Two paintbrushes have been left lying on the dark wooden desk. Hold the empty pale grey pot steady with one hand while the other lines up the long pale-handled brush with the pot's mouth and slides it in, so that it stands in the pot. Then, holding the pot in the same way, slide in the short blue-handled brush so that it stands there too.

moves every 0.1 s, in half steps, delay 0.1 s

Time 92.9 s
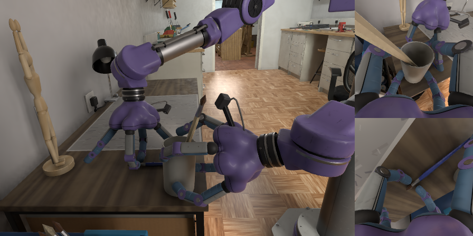C523 R467587378497598479495479402022t500479662i647500657m500520663r355500659 L497570353418537543509434575105t500573679i551500678m502449678r445502679

R497506499501500504500t500500501i505499494
Rt500500501i505499493
Ri506499492
Ri506499491
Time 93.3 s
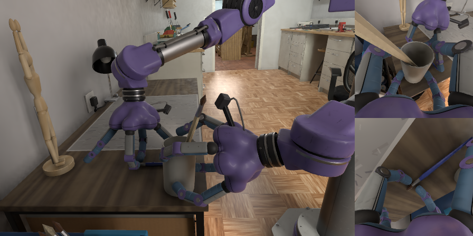C523 R467587378497598479495479402021t500480662i649499654m500520663r355500659 L497570353418537543509434575105t500573679i551500678m502449678r445502679

Ri507500491
Rt500499502i506500491
Ri500501500
Ri497501503
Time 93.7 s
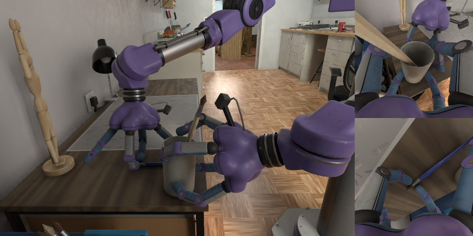C523 R467587378496598479495479402020t500480662i652499651m500520663r355500659 L497570353418537543509434575105t500573679i551500678m502449678r445502679

Ri497501504
Rt500498502i499501501
Ri497500503
Ri498500502
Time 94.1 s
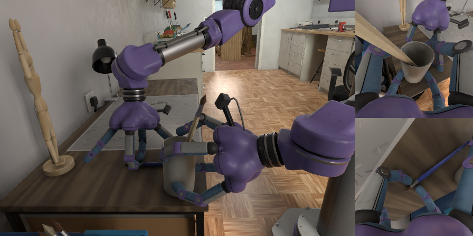C523 R467587378496598479495479402020t500480662i648500655m500520663r355500659 L497570353418537543509434575105t500573679i551500678m502449678r445502679

Rt500497502
hold
Rt500497503i498500501
Ri501500499
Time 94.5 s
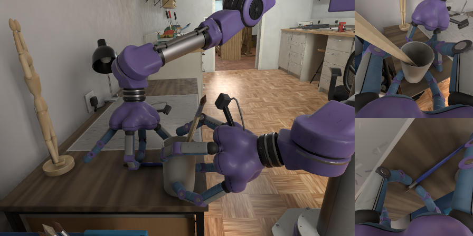C523 R467587378496598479495479402021t500480662i645500658m500520663r355500659 L497570353418537543509434575105t500573679i551500678m502449678r445502679

Rt500497503
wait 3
Rt500496503
Rt500500502m500498500
Rt500504501m500495500
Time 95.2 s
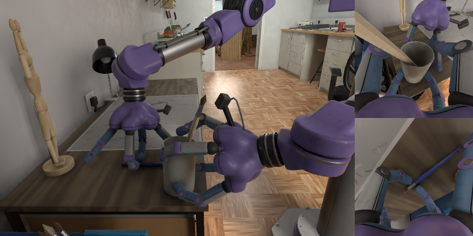C523 R467587377495598479495479402021t500480663i645500659m500520663r355500659 L497570353418537543509434575105t500573679i551500678m502449678r445502679

hold
Rt500505500m500495500
Rt500504501m500495500
R500504500t500504501m500495500
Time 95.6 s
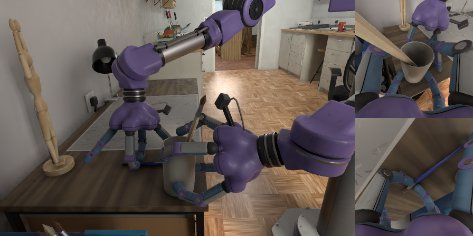C523 R467588378495598479495479402010t500486662i645500659m500515663r355500659 L497570353418537543509434575105t500573679i551500678m502449678r445502679

Rt500499500i501500499m500498498r499500499
Rt500501498i499500501m500495495r501500501
Rt500503496i494500505m500493493r506500505
Rt500503498i491500507m500494495r509500507
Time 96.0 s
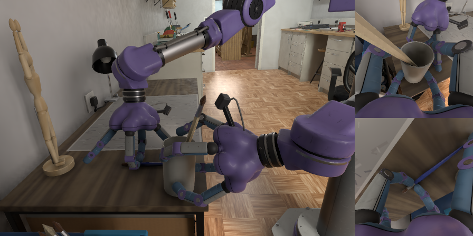C523 R467588377495598479495479402008t500487662i643500660m500514662r356500660 L497571353418537543509434575105t500573679i551500678m502449678r445502679

R501504502i491500507r509500507
R500506500m501494497r508500506
Ri492500506r508500505
R500506500t500503498r508500505
